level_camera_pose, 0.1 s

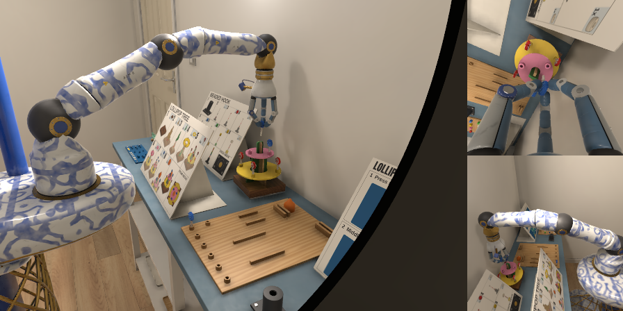R 102 304 1082, 0 100 -1, 92 0 39, 13, tips 0 -15 147, 12 7 146, -12 7 146. Base. Camera 1345, 0 37 93, 100 0 0
R526576520500600499592500539013t500500500i500500500m500500500 B500500500

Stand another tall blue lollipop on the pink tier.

R526582523501600500592499539000t500503498i496498498m504498498
